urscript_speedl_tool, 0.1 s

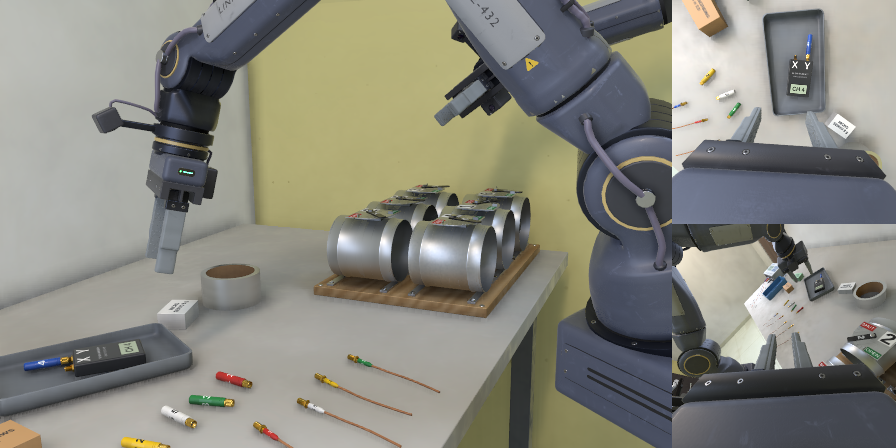R 165 55 1000, -62 38 -68, -49 49 72, 22. L -212 202 777, -24 97 -10, -39 0 92, 64. Camera 342, -1 21 98, 100 3 0

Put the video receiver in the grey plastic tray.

halt
